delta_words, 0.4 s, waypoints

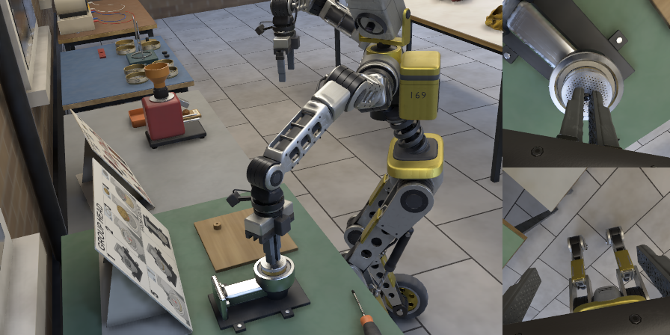R 59 579 1765, 0 100 0, 28 0 96, 110. L -24 759 1034, 0 100 0, 65 0 76, 8. Base. Camera 1709, -4 46 89, 100 10 0

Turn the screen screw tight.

R right 0 L right 1 away 1 cw 6 close 8 B500500500
